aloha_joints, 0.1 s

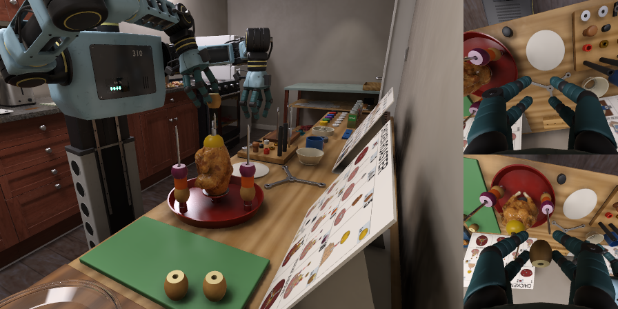R joints 113 3 -86 111 91 -88 3, 336 100 1085, 36 9 -93, -27 96 -1, 35, tips 18 -26 131, 19 26 131, -19 25 132, -19 -25 132. L joints 99 71 -90 122 97 -96 -43, 397 269 1021, 0 0 -100, 7 100 0, 27, tips 18 21 131, 19 -22 131, -19 -21 131, -19 21 131. Torso joints 703. Base. Camera 856 -477 1197, -57 75 -34, 80 60 -2
[1.732, 1.237, -1.575, 2.135, 1.691, -1.668, -0.742, 0.24, 0.018, 0.021, 0.131, 0.019, -0.022, 0.131, -0.019, -0.021, 0.131, -0.019, 0.021, 0.131, 1.966, 0.045, -1.507, 1.932, 1.582, -1.536, 0.056, 0.32, 0.018, -0.026, 0.131, 0.019, 0.026, 0.131, -0.019, 0.025, 0.132, -0.019, -0.025, 0.132, 0.703, 0.000, 0.000, 0.000]

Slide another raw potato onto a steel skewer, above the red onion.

[1.734, 1.234, -1.573, 2.134, 1.694, -1.670, -0.739, 0.24, 0.018, 0.021, 0.132, 0.019, -0.021, 0.132, -0.019, -0.021, 0.132, -0.019, 0.021, 0.131, 1.974, -0.019, -1.509, 1.894, 1.578, -1.529, 0.116, 0.32, 0.018, -0.026, 0.131, 0.019, 0.026, 0.132, -0.019, 0.019, 0.131, -0.019, -0.020, 0.131, 0.702, 0.000, 0.000, 0.000]
